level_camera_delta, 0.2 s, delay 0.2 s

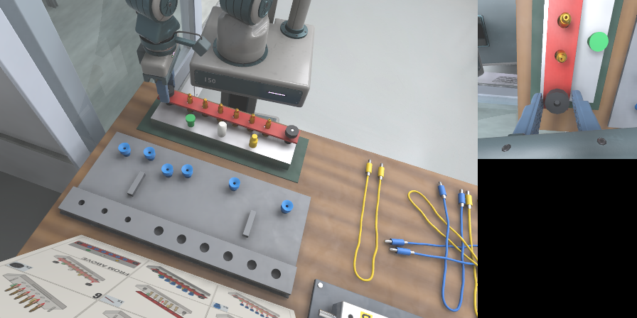R -119 520 498, 0 100 0, -15 0 -99, 37. Camera 588, 8 85 52, 100 -9 0

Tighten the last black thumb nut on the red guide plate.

R500500500500425500500
